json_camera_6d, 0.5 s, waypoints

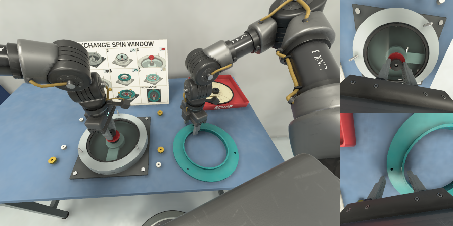R 90 58 623, 0 67 74, 47 66 -59, 60. L -219 72 534, 1 67 74, -6 74 -67, 31. Base. Camera 527, 0 -67 -74
{"right": {"position": [0.090, 0.058, 0.623], "rotation": [0.882, -0.350, 0.314, 0.470, 0.657, -0.589], "gripper": 0.060}, "left": {"position": [-0.219, 0.072, 0.534], "rotation": [0.998, 0.038, -0.044, -0.058, 0.738, -0.672], "gripper": 0.031}, "base": [0.000, 0.000, 0.000]}

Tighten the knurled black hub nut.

{"right": {"position": [0.090, 0.065, 0.632], "rotation": [0.883, -0.348, 0.316, 0.470, 0.656, -0.591], "gripper": 0.019}, "left": {"position": [-0.219, 0.072, 0.534], "rotation": [0.359, 0.692, -0.627, -0.934, 0.265, -0.241], "gripper": 0.000}, "base": [0.000, 0.000, 0.000]}
